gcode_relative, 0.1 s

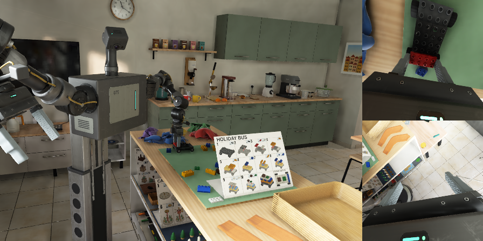R 456 -672 490, 49 27 -83, 40 -91 -6, 110. L 127 546 66, 0 1 -100, 76 -65 0, 63. Base. Camera 975 -1013 702, -45 85 -26, 88 48 5

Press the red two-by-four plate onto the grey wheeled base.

T2 G91 G1 X0.0 Y0.2 Z-1.1 A0.0 B0.0 C0.0 S52.7
